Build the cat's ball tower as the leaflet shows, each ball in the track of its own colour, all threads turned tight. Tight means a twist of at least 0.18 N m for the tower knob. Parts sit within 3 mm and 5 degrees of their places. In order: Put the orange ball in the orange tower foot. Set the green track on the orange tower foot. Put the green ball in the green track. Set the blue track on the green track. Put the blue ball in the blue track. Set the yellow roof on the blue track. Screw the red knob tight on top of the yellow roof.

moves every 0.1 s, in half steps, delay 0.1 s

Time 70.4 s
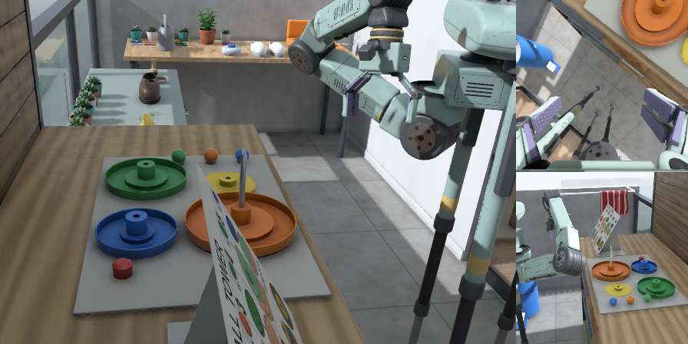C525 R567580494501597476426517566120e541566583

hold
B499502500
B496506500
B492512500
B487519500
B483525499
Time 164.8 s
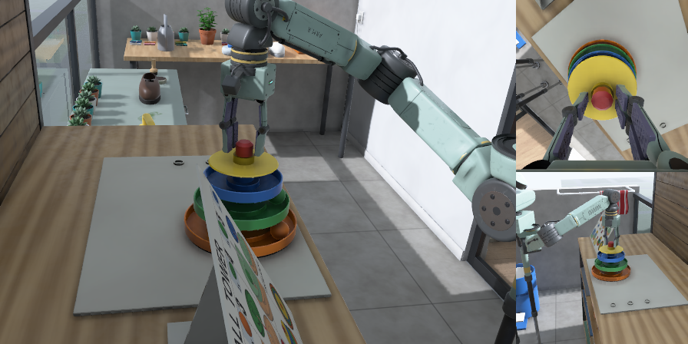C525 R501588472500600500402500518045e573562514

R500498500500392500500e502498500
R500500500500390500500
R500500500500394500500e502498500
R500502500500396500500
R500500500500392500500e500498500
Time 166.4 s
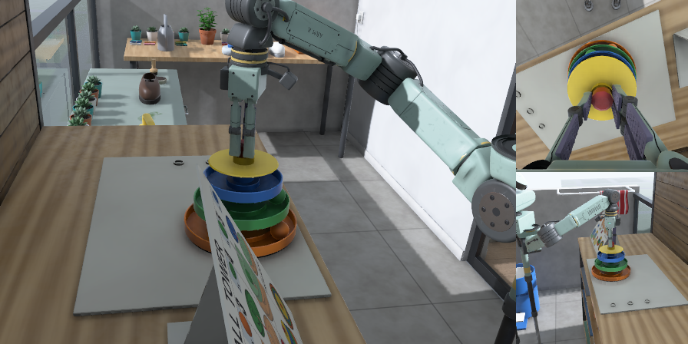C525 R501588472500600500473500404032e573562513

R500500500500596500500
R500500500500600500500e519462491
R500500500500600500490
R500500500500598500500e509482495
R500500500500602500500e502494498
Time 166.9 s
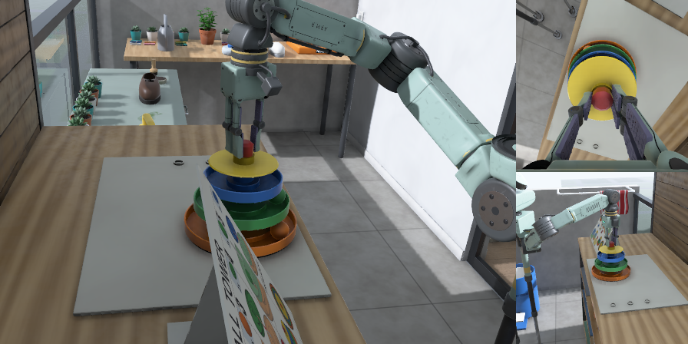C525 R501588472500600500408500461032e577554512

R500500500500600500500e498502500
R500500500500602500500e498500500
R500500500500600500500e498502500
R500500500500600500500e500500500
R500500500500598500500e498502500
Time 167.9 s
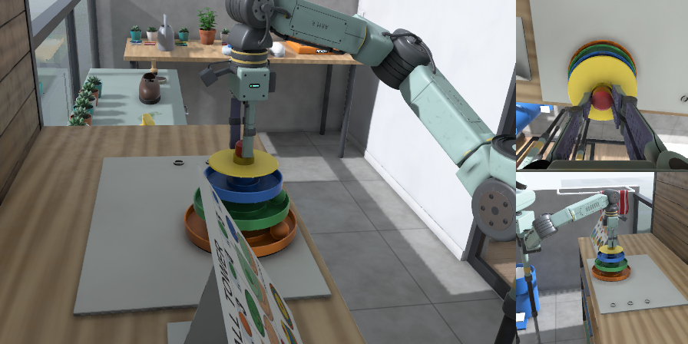C525 R501588472500600500490500600032e578554512

R500500500500602500500e500498498
R500500500500598500500e498502502
R500500500500596500500
R500500500500572500500e500500500
R500500500500552500500e494514503
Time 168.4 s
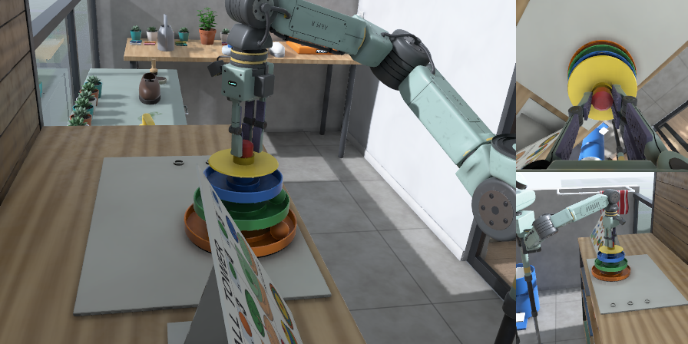C525 R501588472500600500572500569032e578554511

R500500500500540500500
R500500500500536500500
R500500500500536500500
R500500500500538500500e498504502
R500500500500536500500e491516507
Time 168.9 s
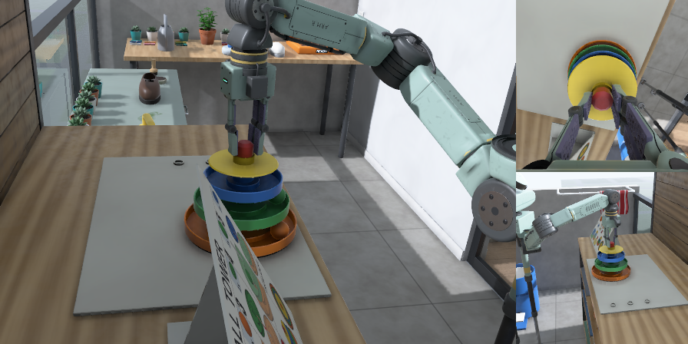C525 R501588472500600500593500538032e578554511

R500500500500536500500
R500500500500536500500
R500500500500536500500
R500500500500528500500
R500500500500518500500
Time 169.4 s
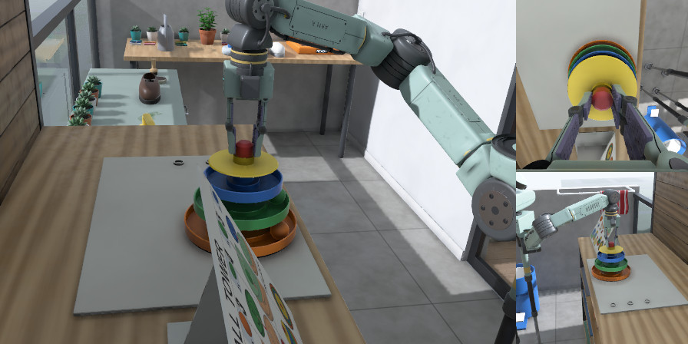C525 R501588472500600500600500506032e578553511

R500500500500514500500
R500500500500498500500
hold
hold
hold
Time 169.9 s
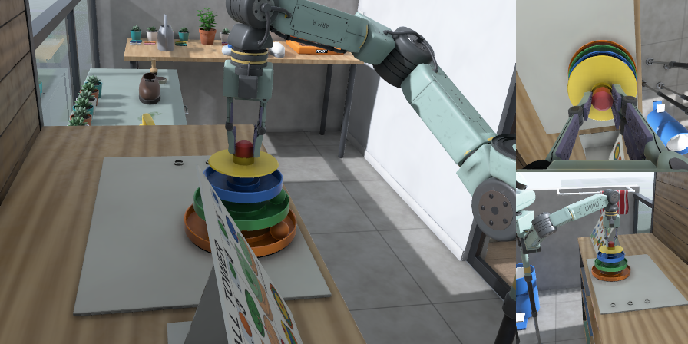C525 R501588472500600500600500501032e578553511

hold
R500500500500496500540
R500500500500496500540
R500500500500498500540
R500496500500498500540
R500480500500500500536
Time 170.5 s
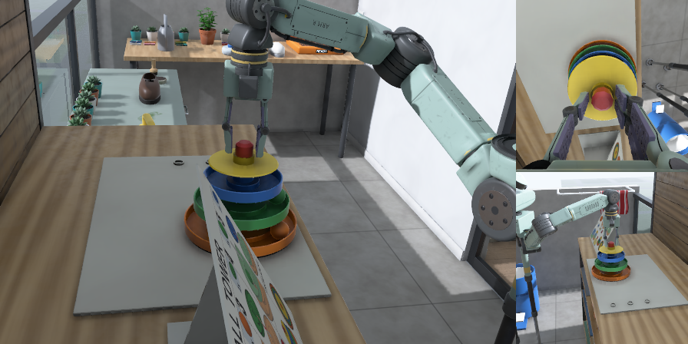C525 R501588472499600500600501503052e578553511

R504464499
R525458493503498510500e519500511
R546464490505496521500e544508532
R560472490508494527500e568504538
R566478487508492529500
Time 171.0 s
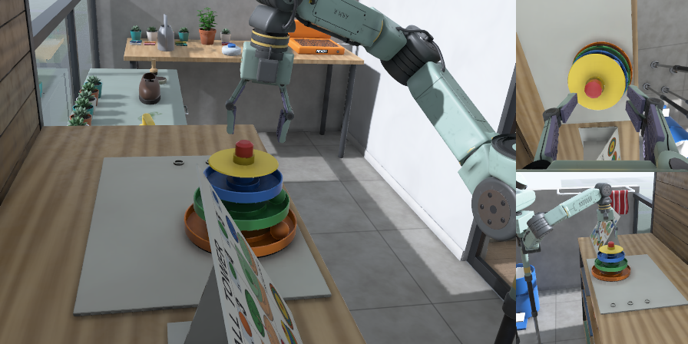C525 R509578470486599504599514506080e587552515

R569482485508492529500
R569484485508494529500e576512533
R564484487506494527500e556526532
R558486488507494525500e549528527
R544490492505494519500
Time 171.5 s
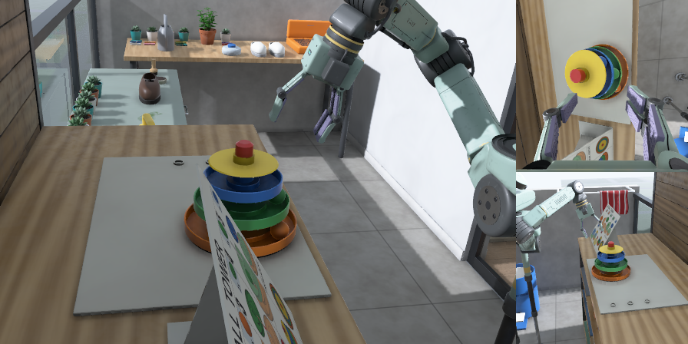C525 R527574466458590510590540514080e606556524

R529492494502496512500
R515496496501498506500
hold
R500500500
hold
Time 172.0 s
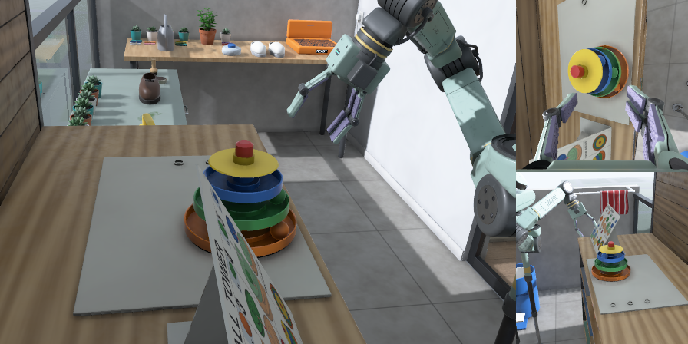C525 R531573466452587510587546517080e610558525

hold
hold
hold
hold
hold
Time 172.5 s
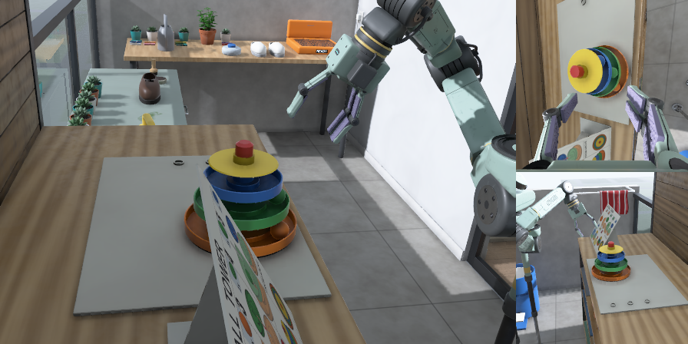C525 R532573466453588510588545517080e610557525

hold
hold
hold
hold
hold
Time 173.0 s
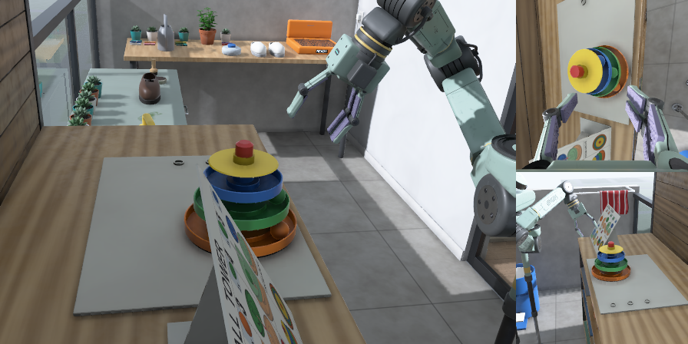C525 R531573466453588510588545517080e610557525

done
